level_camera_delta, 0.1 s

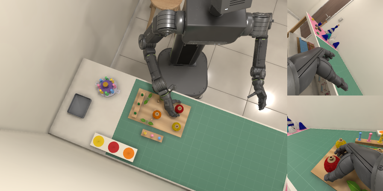R 187 1345 211, 72 68 -13, -18 0 -98, 68, tips 13 -1 105, 18 79 105, 3 80 105, -10 80 102, -24 81 90. L 629 1307 241, -66 -10 -74, -74 -8 67, 81, tips 13 10 103, 18 -89 104, 3 -89 105, -11 -90 102, -24 -88 86. Base. Camera 1384, -2 98 21, 100 2 0

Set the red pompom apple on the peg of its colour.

R501502500t500500500m500500500r500500500l500500500 L500500500 B500500500
